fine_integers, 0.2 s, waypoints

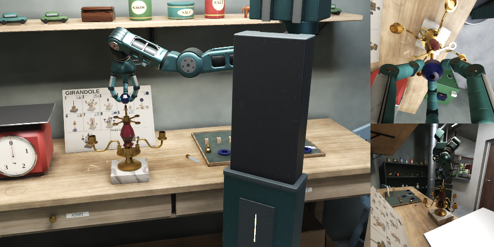R -62 599 333, 0 1 -100, -82 -57 -1, 33, tips 0 -24 152, 22 13 152, -21 12 152. Base. Camera -1200 -399 761, 79 51 -34, 53 -85 -1
-6249,59902,33333,-27780,14461,31,3286,0,-2432,15224,2240,1293,15166,-2078,1200,15234,0,0,0

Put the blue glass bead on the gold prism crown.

-6080,60008,32933,-27776,14465,37,1819,0,-1219,14729,773,470,14486,-462,248,14445,2,0,2
